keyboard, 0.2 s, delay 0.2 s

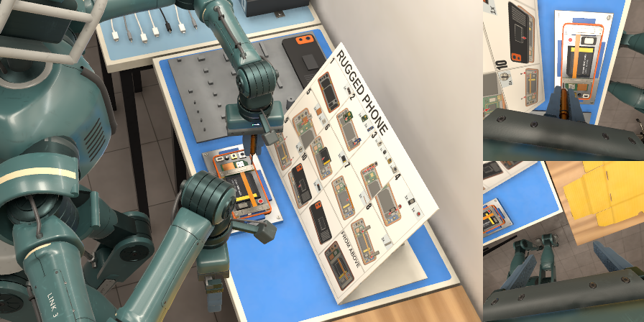R -23 1106 624, 0 100 0, 14 0 -99, 110. L 55 1278 1013, 0 100 0, -99 0 -11, 12. Base. Camera 1360, 2 79 61, 100 -2 0

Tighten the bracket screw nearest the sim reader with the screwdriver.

L> q25 x12
